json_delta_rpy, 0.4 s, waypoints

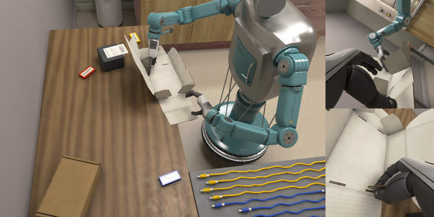R 567 -206 822, -1 -21 -98, 44 88 -19, 33, tips 12 47 122, 19 57 121, 7 131 119. L 489 138 840, 34 -61 -72, -4 75 -66, 69, tips 15 -5 125, 22 -89 125, 4 -90 125. Base. Camera 976 913 1940, -25 -57 -79, -94 33 6

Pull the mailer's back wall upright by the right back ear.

{"right": {"position": {"x": 0.0, "y": -0.1, "z": -5.0}, "rotation": {"roll": -0.2, "pitch": 0.0, "yaw": 0.0}, "grip": 0.19, "thumb": {"thumb_x": 9.1, "thumb_y": 21.2, "thumb_z": -11.0}, "index": {"index_x": 1.2, "index_y": -18.1, "index_z": -9.4}, "middle": {"middle_x": -8.5, "middle_y": 5.8, "middle_z": -3.4}}, "left": {"position": {"x": 0.1, "y": -0.1, "z": -0.2}, "rotation": {"roll": 0.1, "pitch": 0.0, "yaw": 0.0}, "thumb": {"thumb_x": 0.7, "thumb_y": -0.4, "thumb_z": 0.2}, "index": {"index_x": 0.0, "index_y": -0.2, "index_z": 0.0}, "middle": {"middle_x": 0.0, "middle_y": -0.2, "middle_z": 0.0}}, "base": {"forward": 0.0, "left": 0.1, "turn_left": 0.0}}
